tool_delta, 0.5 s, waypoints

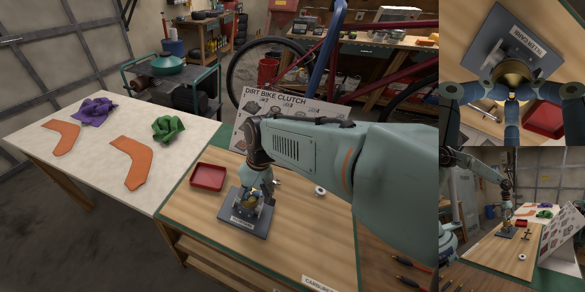R 96 490 299, 0 100 1, -95 -1 30, 8, tips 0 -12 131, 10 7 132, -10 6 132. Base. Camera 615, 0 69 72, 100 0 0

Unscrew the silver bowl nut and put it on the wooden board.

R500500500500500383492t500503498i495495495m507497495 B500500500
